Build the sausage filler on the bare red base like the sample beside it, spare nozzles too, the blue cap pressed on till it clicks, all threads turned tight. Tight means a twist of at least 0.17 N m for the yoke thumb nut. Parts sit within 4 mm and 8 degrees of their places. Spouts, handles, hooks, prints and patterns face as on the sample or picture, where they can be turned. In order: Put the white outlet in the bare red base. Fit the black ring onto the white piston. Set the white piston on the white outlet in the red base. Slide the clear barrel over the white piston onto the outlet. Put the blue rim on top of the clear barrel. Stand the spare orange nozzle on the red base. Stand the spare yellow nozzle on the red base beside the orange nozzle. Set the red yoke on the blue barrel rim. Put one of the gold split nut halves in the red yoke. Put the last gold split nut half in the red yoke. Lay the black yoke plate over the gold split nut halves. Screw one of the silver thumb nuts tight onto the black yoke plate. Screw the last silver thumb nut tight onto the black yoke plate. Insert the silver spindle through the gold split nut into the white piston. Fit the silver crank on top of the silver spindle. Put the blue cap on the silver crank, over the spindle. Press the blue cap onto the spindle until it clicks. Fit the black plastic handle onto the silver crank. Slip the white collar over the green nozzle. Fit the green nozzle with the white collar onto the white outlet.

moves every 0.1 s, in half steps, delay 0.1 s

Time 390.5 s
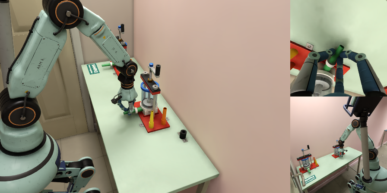C537 R484679453501600501465500594011t500481647i508508643m493508643e438549422

Rt500491500i517506504m483506504
Ri512505502m488505502
Rt500497500i505502501m495502501
Ri501500500m499500500
Rt500501500i499500500
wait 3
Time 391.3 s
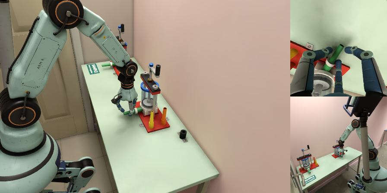C537 R484679453501600501465500594037t500474647i523513647m477514646e438549422

R500492500
R500484500t500494500i505503500m495503500
R499472496t500483500i514508500m486508500
R499460490
R495442465
R492430440
